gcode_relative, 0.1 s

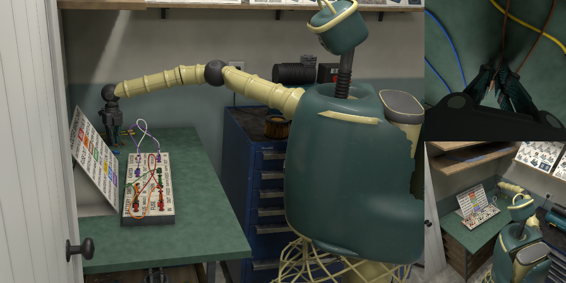R 991 -381 19, 0 1 -100, -66 -75 0, 11. Base. Camera 211 1372 813, 16 -91 -38, -98 -19 4

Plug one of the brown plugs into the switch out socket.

G91 G1 X-0.2 Y0.1 Z8.5 A-0.2 B-0.3 C0.0 S7.0
